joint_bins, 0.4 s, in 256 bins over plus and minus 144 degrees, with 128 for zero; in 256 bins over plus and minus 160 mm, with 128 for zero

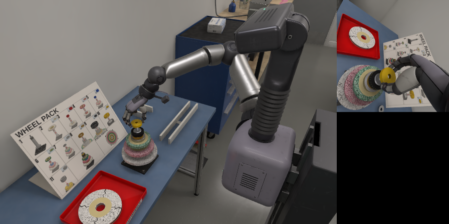R joints 135 41 51 106 -57 -40 -3, 499 -39 216, 0 0 -100, 63 78 0, 37, tips 13 15 104, 20 64 105, 5 65 105, -9 36 47. Torso joints 725. Base. Camera 38 558 806, 38 -71 -59, -88 -47 0

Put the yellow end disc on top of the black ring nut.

134 124 122 131 123 133 143 69 128 128 128 128 128 128 128 128 128 128 128 128 128 128 128 128
